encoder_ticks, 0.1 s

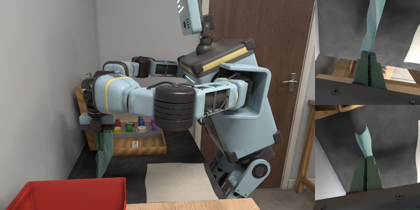R joints 121 -10 -97 60 -81 86 -18, 517 109 975, 1 0 -100, -100 4 -1, 2. L joints 118 48 -93 97 93 -90 -43, 525 265 974, 0 0 -100, -100 4 0, 2. Torso joints 430. Base. Camera 384 982 1332, -8 -96 -28, -100 8 0
3423,1940,945,2734,1132,3029,1838,2,3393,2590,994,3153,3105,1020,1559,2,430,0,0,2048

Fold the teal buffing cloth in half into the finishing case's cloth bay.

3428,1968,949,2788,1132,3030,1822,2,3396,2606,999,3213,3108,1016,1646,2,430,0,0,2048
